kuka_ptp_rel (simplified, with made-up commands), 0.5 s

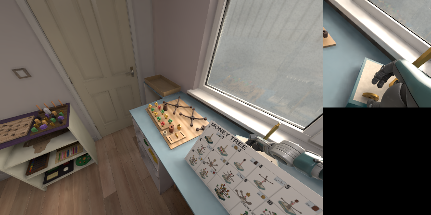R joints 87 65 -110 94 49 -35 74, 615 -324 986, 12 19 -98, 96 -28 7, 30, tips 15 24 124, 24 69 125, 7 69 125, -10 41 64, -22 39 58. Torso joints 811. Base. Head 19 38. Camera 136 23 1546, 75 26 -61, 33 -94 0

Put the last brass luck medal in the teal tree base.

PTP_REL {A1 9.80, A2 -4.59, A3 2.44, A4 1.37, A5 7.67, A6 -14.96, A7 -0.67}
SET_ring({ring_x 0.0, ring_y -0.9, ring_z 0.9})
SET_little({little_x 0.7, little_y 0.0, little_z 1.5})
